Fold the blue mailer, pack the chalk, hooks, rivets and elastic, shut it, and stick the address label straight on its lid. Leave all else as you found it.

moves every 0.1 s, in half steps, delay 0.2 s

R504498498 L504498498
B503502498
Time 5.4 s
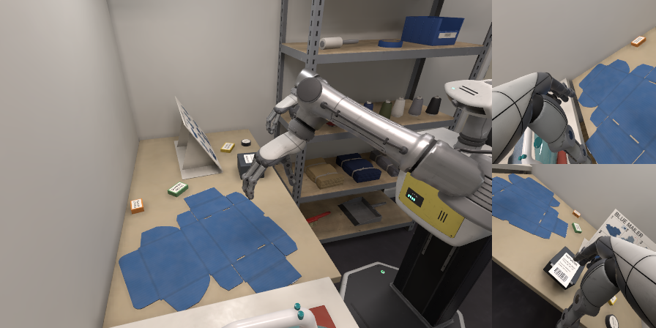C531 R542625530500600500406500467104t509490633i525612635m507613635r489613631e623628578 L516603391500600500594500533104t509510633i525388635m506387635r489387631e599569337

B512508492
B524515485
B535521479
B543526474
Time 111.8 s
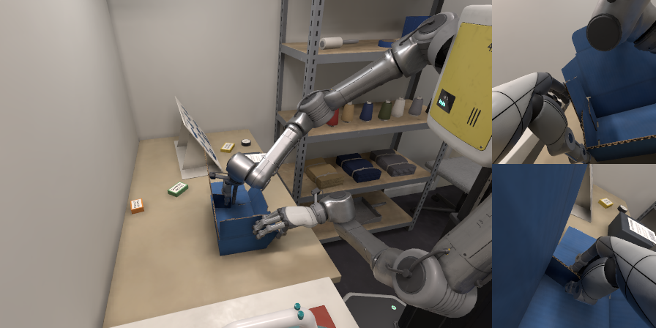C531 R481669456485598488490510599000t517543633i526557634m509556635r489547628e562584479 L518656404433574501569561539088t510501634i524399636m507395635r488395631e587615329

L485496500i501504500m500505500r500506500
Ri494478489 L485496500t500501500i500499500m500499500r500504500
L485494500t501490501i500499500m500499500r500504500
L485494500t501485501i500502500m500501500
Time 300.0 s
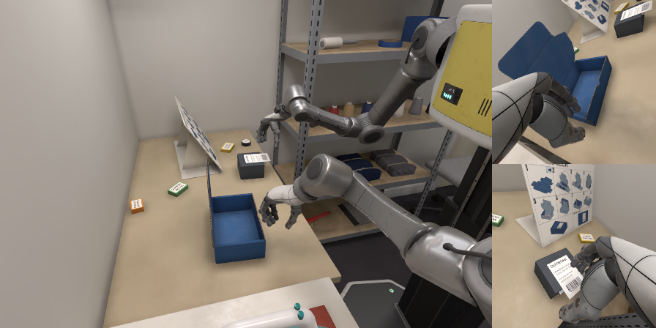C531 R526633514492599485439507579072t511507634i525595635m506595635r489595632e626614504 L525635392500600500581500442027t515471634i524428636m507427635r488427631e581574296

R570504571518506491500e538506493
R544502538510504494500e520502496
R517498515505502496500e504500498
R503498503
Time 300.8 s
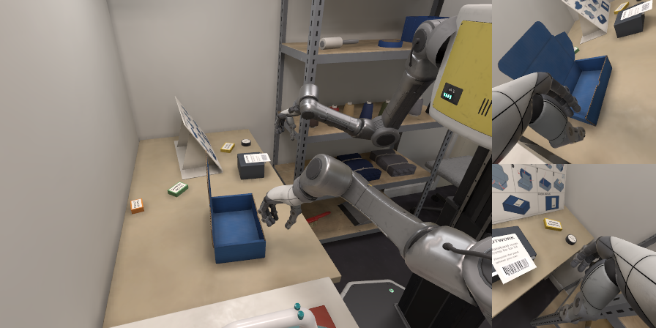C531 R545635536501600500444501583072t511507634i525595635m506595635r489595632e641616502 L525635392500600500581500442027t515471634i524428636m507427635r488427631e581574296

R501496497
R500498496
R500498496
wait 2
R502498499
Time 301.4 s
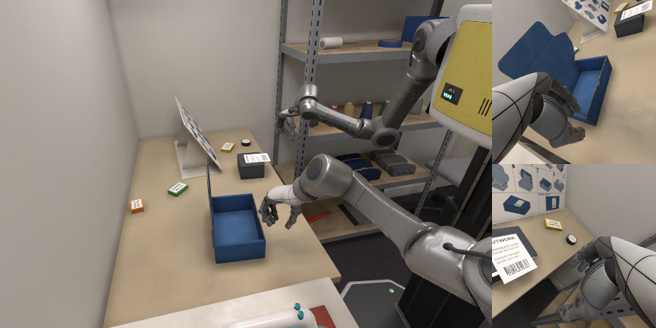C531 R545635536501600500444501583072t511507634i525595635m506595635r489595632e640616502 L525635392500600500581500442027t515471634i524428636m507427635r488427631e581574296

B503498507
B509495522
B515491538
B521488551
B525487560
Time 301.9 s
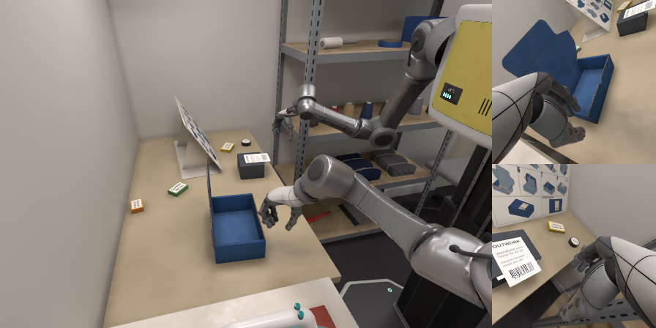C531 R540634533500600500442500581072t511507634i525595635m506595635r489595632e635616502 L524634389500600500583500444027t515471634i524428636m507427635r488427631e583574295

B527486564
B526486563
B522488556
B517491543
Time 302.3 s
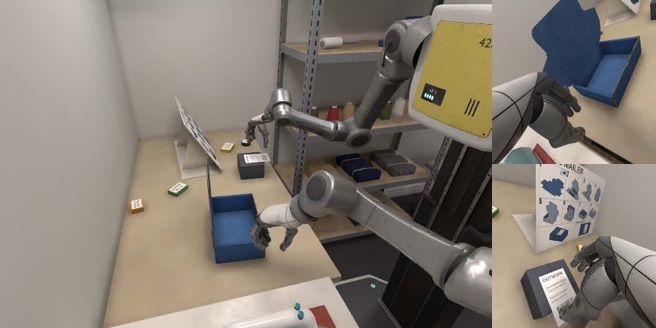C531 R508635514501600500428501570072t511507634i525595635m506595635r489595632e608616500 L518635369500600500591500459027t515471634i524428636m507427635r488427631e593574287

B511494528
hold
hold
hold
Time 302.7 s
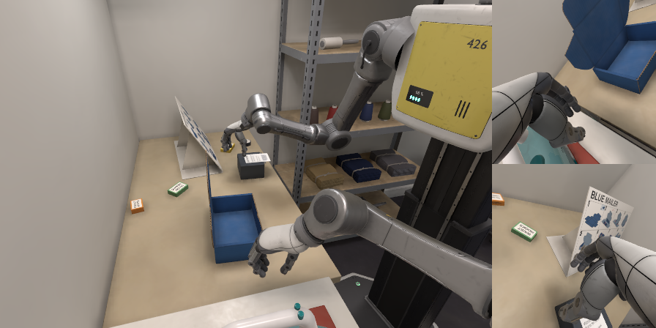C531 R488635496501600500420501560072t511507634i525595635m506595635r489595632e589616496 L517635353500600501596500472027t515471634i524428636m507427635r488427631e602574282

hold
hold
hold
hold
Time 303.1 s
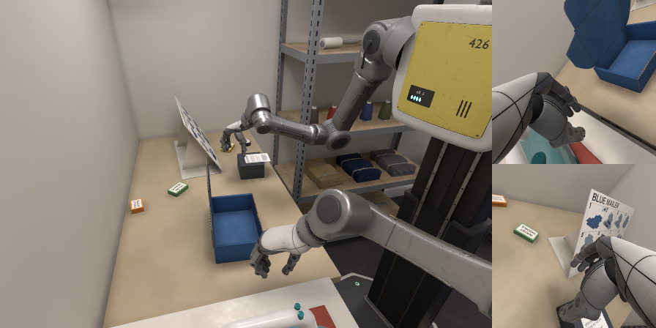C531 R488634495501600500419501559072t511507634i525595635m506595635r489595632e589616496 L517634353500600500596500472027t515471634i524428636m507427635r488427631e603574282

hold
R503498507
R498502542500494500500
R491508579500490500500
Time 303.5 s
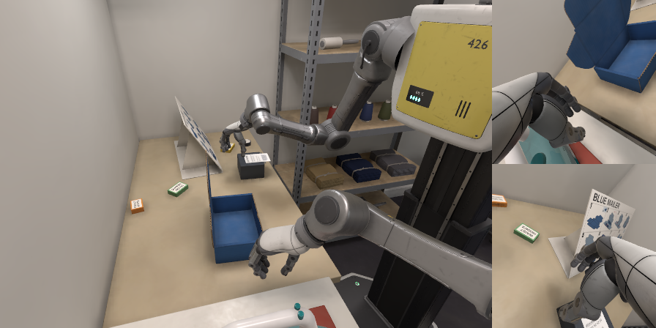C531 R488635495501600500419501559072t511507634i525595635m506595635r489595632e589616496 L517635353500600500596500472027t515471634i524428636m507427635r488427631e602574282

R488510598500488500500
R490510601499488503500
R492508601499488503500
R491508599501488502500e505466559
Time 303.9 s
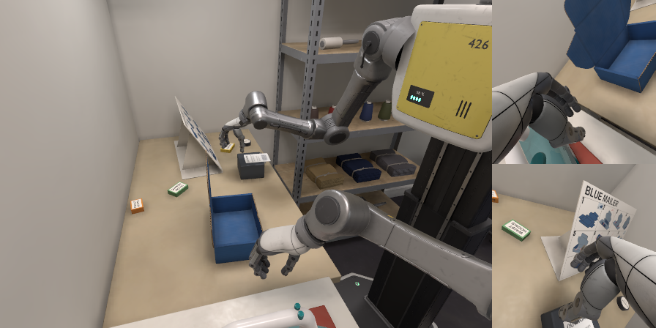C531 R485636510501600500416501554072t511507634i525595635m506595635r489595632e590613504 L517635353500600500596500472027t515471634i524428636m507427635r488427631e602574282

R491508599501488502500e502464558
R491508599501488502500e497466551
R491508599501490502500e494466548
R489508600501490502500
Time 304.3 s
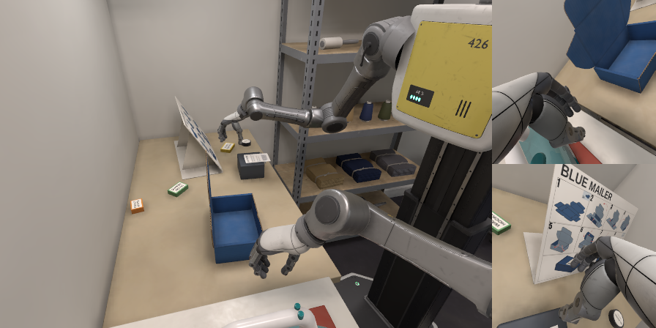C531 R483639532501600500411501546072t511507634i525595635m506595635r489595632e591606517 L517635353500600500596500472027t515471634i524428636m507427635r488427631e602574282

R491508599501488502500
R491508599501488502500
R491510599502488504500
R492514596502488504500
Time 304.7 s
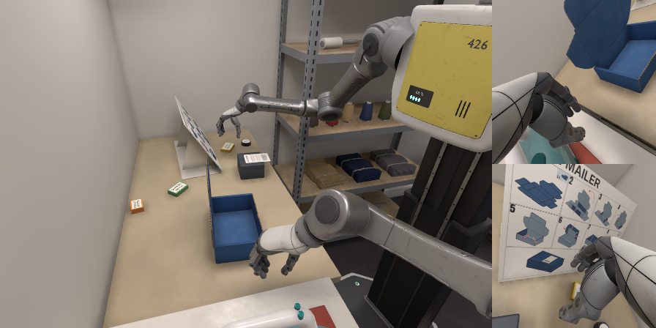C531 R480642554501600499407501538072t511507634i525595635m506595635r489595632e589597528 L517635353500600500596500472027t515471634i524428636m507427635r488427631e602574282

R492526592501490502500
R493538583501492502500
R496562549503494501500
R501578517503498501500
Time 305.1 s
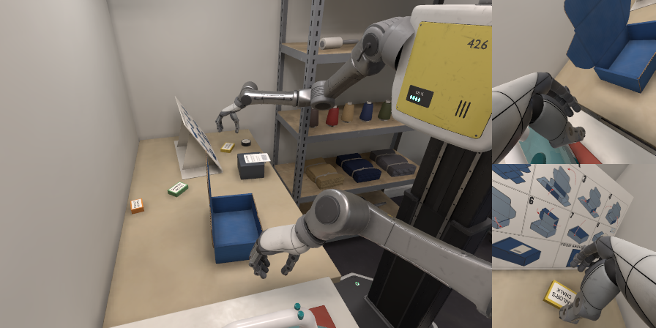C531 R477646575500600499404501529072t511507634i525595635m506595635r489595632e582588535 L517635353500600500596500472027t515471634i524428636m507427635r488427631e602574282

R504556500
hold
hold
R504498498
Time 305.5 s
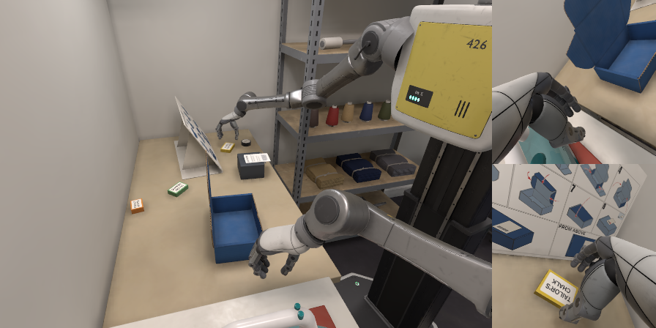C531 R476660582500600499404500526072t511507634i525595635m506595635r489595632e574588533 L517635353500600500596500472027t515471634i524428636m507427635r488427631e603574282

R501506497
R495536493500502500500
R491564489500504500500
R494558490
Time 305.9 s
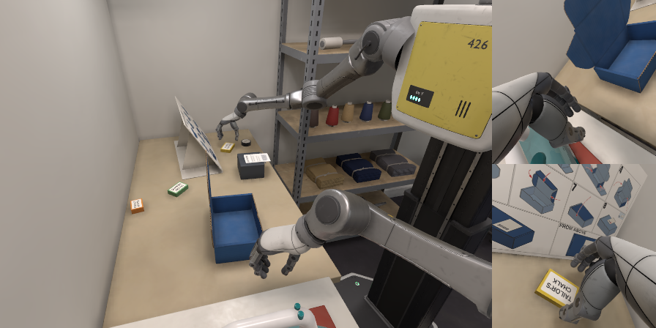C531 R476660581500600500404500527072t511507634i525595635m506595635r489595632e574588532 L517635353500600500596500472027t515471634i524428636m507427635r488427631e603574282

R500536496
R504514498
hold
hold
